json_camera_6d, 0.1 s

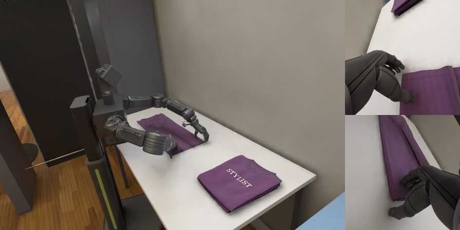R -3 249 1388, 14 86 49, 15 -51 85, 56, tips 12 5 105, 18 74 105, 3 74 105, -11 74 102, -22 74 92. L 196 172 1478, 7 89 44, -85 -18 50, 56, tips 12 -5 105, 18 -74 106, 3 -74 105, -11 -74 102, -24 -76 91. Base. Camera 804, -12 -91 -41
{"right": {"position": [-0.003, 0.249, 1.388], "rotation": [-0.978, 0.045, 0.203, 0.153, -0.506, 0.849], "gripper": 0.056, "thumb": [0.012, 0.005, 0.105], "index": [0.018, 0.074, 0.105], "middle": [0.003, 0.074, 0.105], "ring": [-0.011, 0.074, 0.102], "little": [-0.022, 0.074, 0.092]}, "left": {"position": [0.196, 0.172, 1.478], "rotation": [-0.525, 0.410, -0.746, -0.848, -0.177, 0.499], "gripper": 0.056, "thumb": [0.012, -0.005, 0.105], "index": [0.018, -0.074, 0.106], "middle": [0.003, -0.074, 0.105], "ring": [-0.011, -0.074, 0.102], "little": [-0.024, -0.076, 0.091]}, "base": [0.000, 0.000, 0.000]}

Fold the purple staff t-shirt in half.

{"right": {"position": [-0.002, 0.252, 1.389], "rotation": [-0.978, 0.044, 0.203, 0.152, -0.512, 0.845], "gripper": 0.057, "thumb": [0.013, 0.005, 0.105], "index": [0.018, 0.074, 0.105], "middle": [0.003, 0.074, 0.105], "ring": [-0.011, 0.074, 0.102], "little": [-0.023, 0.076, 0.092]}, "left": {"position": [0.199, 0.182, 1.482], "rotation": [-0.524, 0.412, -0.745, -0.848, -0.175, 0.500], "gripper": 0.056, "thumb": [0.013, -0.005, 0.105], "index": [0.018, -0.074, 0.106], "middle": [0.004, -0.074, 0.105], "ring": [-0.011, -0.074, 0.102], "little": [-0.023, -0.076, 0.092]}, "base": [0.000, 0.000, 0.000]}
